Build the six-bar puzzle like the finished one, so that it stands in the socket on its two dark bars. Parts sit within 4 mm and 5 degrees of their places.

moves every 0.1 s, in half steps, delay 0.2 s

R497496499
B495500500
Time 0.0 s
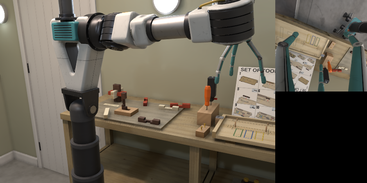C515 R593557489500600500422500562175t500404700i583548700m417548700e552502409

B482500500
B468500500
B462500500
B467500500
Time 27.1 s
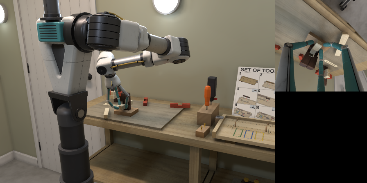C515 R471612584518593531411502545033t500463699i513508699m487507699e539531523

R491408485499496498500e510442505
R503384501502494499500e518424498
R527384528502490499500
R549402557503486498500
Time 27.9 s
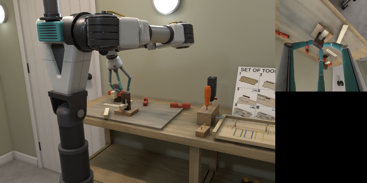C515 R477587591515593535406502535033t500463699i513508699m487507699e546514519

R601534618509472499500e516512476
R591554606509476499500
R570584584506480499500
R552606562504484500500
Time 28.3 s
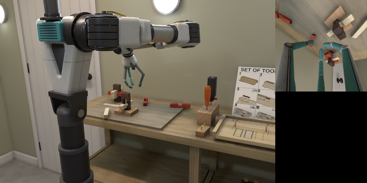C515 R495590612509591540402501520033t500463699i513508699m487507699e549515515

R531604539
R517582524504494500500
R507548512
R502520503502498499500
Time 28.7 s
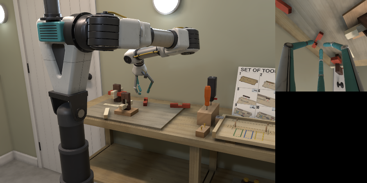C515 R504606622505591542401500512033t500463699i513508699m487507699e547525515

hold
R497498499
hold
hold
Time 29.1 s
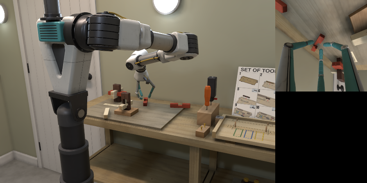C515 R505611623505590543401500510033t500463699i513508699m487507699e547526515

hold
R496510500
R494526499
R494542499503500501500
R496550498
R496548498
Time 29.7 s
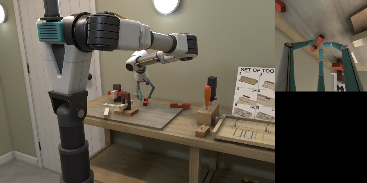C515 R504614624505590543401500511033t500463699i513508699m487507699e546529515

R497538499500500500500e494518501
R496522500
hold
hold
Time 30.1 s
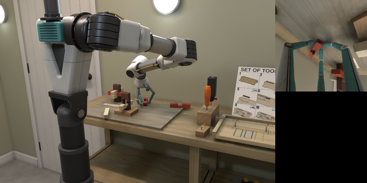C515 R504621623505590544401500511033t500463699i513508699m487507699e545533515

hold
hold
R497498499
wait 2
Rt500505500i496498500m504498500
hold
Rt500505500i496497500m504498500
Rt500505500i496497500m504498500
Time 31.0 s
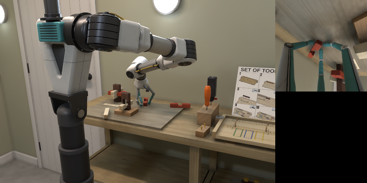C515 R504622623505590544401500511028t500466699i511507699m489506699e545533515

Rt500505500i496498500m504498500
Rt500501500i496498500m504498500
Rt500499500i496497500m500499500
Rt500501500i499499500m501499500
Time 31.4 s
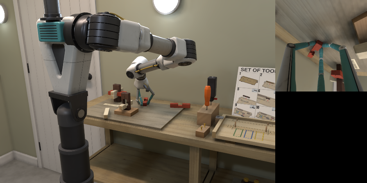C515 R504622623505590544401500511018t500470700i507505700m493505700e545533515

Rt500513497i487492494m514492494
Rt500525492i474484485m527484485
R497494499t500532489i465479477m535479478
R497486499t500530490
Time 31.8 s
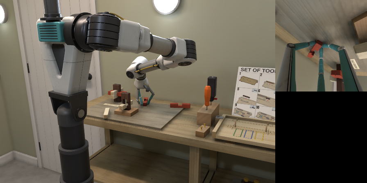C515 R504622623505590544401500511014t500472699i504504699m496503699e545533515

R496470498i466479479
R496452493500494500500
R494434478502482499500
R489424460502464499500
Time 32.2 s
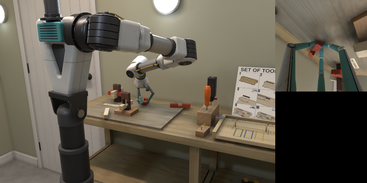C515 R504619623505590544401500510012t500473698i503504699m496503699e546531515

R484420432503442501500
R477422413503424501500
R476424400503412501500e554418413
R471424396504408502500
